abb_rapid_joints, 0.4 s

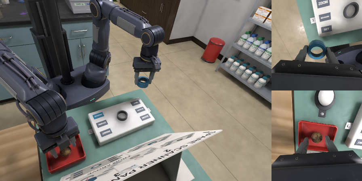R joints -7 25 2 77 -21 82 12, 505 -229 47, 0 0 -100, 0 100 0, 52. L joints -59 29 -65 76 7 89 147, 459 182 119, 0 0 -100, -50 -86 0, 56. Torso joints 292. Base. Camera 812 -262 597, -47 54 -69, 66 74 12
T_ROB_R: MoveAbsJ [-6.5,24.9,1.6,77.0,-20.9,81.6,11.8], vmax, fine, tool0;
T_ROB_R: g_MoveTo 52.5;
T_ROB_L: MoveAbsJ [-58.9,29.5,-64.8,76.4,6.5,89.2,147.3], vmax, fine, tool0;
T_ROB_L: g_MoveTo 56.0;
Set_torso [292.0];
Set_base [0.0,0.0,0.0];

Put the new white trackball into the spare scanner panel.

T_ROB_R: MoveAbsJ [-10.7,17.0,2.8,79.4,-20.4,88.6,14.8], vmax, fine, tool0;
T_ROB_R: g_MoveTo 59.5;
T_ROB_L: g_MoveTo 46.0;
